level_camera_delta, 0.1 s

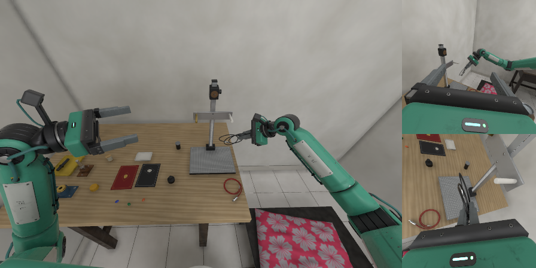R 193 460 514, -60 67 43, 11 -46 88, 3. L -189 222 302, 89 7 46, 45 11 -89, 110. Camera 721, 0 65 76, 100 0 0

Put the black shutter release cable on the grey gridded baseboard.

R487540506512487490497 L500500500500500500500
